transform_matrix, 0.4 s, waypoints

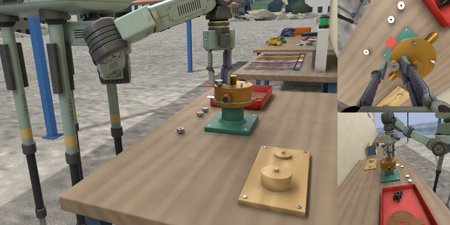R 626 -23 163, 0 0 -100, 76 65 0, 34. Base. Camera 900 -967 350, -41 86 -29, 91 42 -5
matrix: -0.655 0.756 -0.002 0.626 0.756 0.655 -0.003 -0.023 -0.001 -0.003 -1.000 0.163; gripper: 0.034
base: 0.000 0.000 0.000

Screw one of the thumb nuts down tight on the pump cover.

matrix: -0.993 -0.120 0.002 0.627 -0.120 0.993 -0.003 -0.023 -0.002 -0.003 -1.000 0.163
